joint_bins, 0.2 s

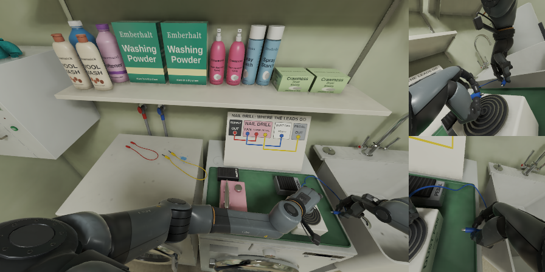R joints 42 81 -75 92 83 -32 42, 545 -419 60, -22 31 -92, 93 -21 -29, 0, tips 19 41 122, 25 63 123, 6 44 75, -13 40 67. L joints 40 -3 -75 58 -41 -31 100, 530 -291 94, 36 -42 -83, -74 42 -53, 1, tips 18 -33 107, 25 -55 109, 6 -45 64, -14 -43 56. Torso joints 791. Base. Camera 130 27 703, 71 23 -66, 31 -95 0

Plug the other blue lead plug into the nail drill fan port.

120 130 124 138 107 137 150 0 128 128 128 128 128 128 128 128 128 128 128 128 131 130 122 125 125 128 139 0 128 128 128 128 128 128 128 128 128 128 128 128 128 128 128 128
